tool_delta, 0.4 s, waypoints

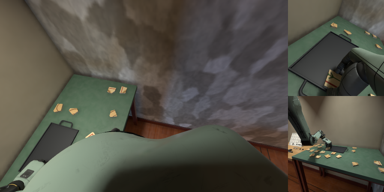R -579 823 15, -20 98 -4, 24 9 97, 30, tips 19 22 148, 19 88 150, 8 54 76, -13 51 68. Base. Camera 850, 0 85 53, 100 0 0

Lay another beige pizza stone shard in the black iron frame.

R499499499500500500486t501503499i500497500m500500500r500499501 B500500500
